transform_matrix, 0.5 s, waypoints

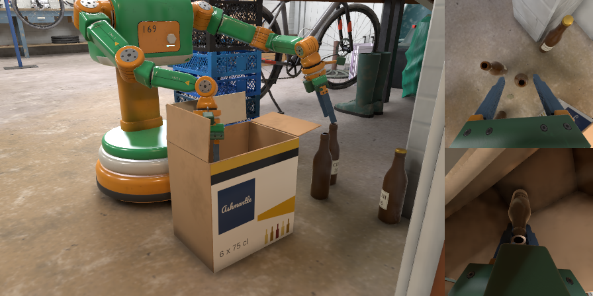R 446 -37 201, 22 -14 -97, 58 81 1, 25. L 444 420 288, 23 31 -92, 82 -57 1, 63. Camera 1101 -441 573, -77 53 -35, 57 82 -2
right matrix: -0.784 0.581 0.219 0.446 0.563 0.814 -0.142 -0.037 -0.260 0.012 -0.965 0.201; gripper: 0.025
left matrix: 0.526 0.819 0.228 0.444 0.759 -0.573 0.309 0.420 0.384 0.010 -0.923 0.288; gripper: 0.063

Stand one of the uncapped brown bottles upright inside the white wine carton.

right matrix: -0.784 0.581 0.217 0.446 0.563 0.814 -0.143 -0.037 -0.260 0.010 -0.966 0.202; gripper: 0.063
left matrix: 0.526 0.820 0.228 0.444 0.759 -0.573 0.310 0.420 0.385 0.010 -0.923 0.288
